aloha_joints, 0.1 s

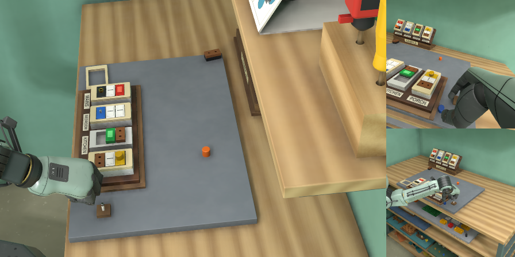R joints 57 -3 114 39 -92 -26, 417 -222 71, 9 37 -93, 97 -26 0, 17, tips 19 31 148, 20 82 150, 8 52 89, -14 48 80. Torso joints 687. Camera 460 -1171 1071, 16 72 -68, 96 -26 -5
[0.988, -0.054, 1.982, 0.673, -1.598, -0.458, 0.15, 0.019, 0.031, 0.148, 0.020, 0.082, 0.150, 0.008, 0.052, 0.089, -0.014, 0.048, 0.080, 0.687]

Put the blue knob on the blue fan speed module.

[0.982, -0.064, 1.967, 0.670, -1.574, -0.470, 0.15, 0.019, 0.031, 0.148, 0.020, 0.082, 0.150, 0.008, 0.052, 0.089, -0.014, 0.048, 0.079, 0.687]
